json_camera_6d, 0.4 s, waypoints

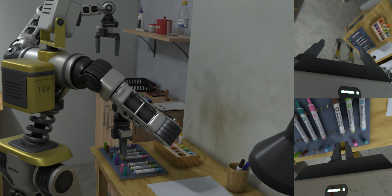R -98 232 1504, 3 96 26, 38 23 -90, 13. L -195 -225 1759, -6 97 23, 81 18 -55, 110. Base. Camera 1400, 6 -97 -23
{"right": {"position": [-0.098, 0.232, 1.504], "rotation": [0.925, -0.123, 0.360, 0.380, 0.233, -0.895], "gripper": 0.013}, "left": {"position": [-0.195, -0.225, 1.759], "rotation": [0.580, -0.158, 0.799, 0.813, 0.179, -0.554], "gripper": 0.110}, "base": [0.000, 0.000, 0.000]}

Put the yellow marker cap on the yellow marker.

{"right": {"position": [0.008, 0.174, 1.573], "rotation": [0.925, -0.127, 0.359, 0.380, 0.236, -0.894], "gripper": 0.000}, "left": {"position": [-0.195, -0.225, 1.759], "rotation": [0.580, -0.157, 0.799, 0.813, 0.179, -0.554], "gripper": 0.110}, "base": [0.000, 0.000, 0.000]}
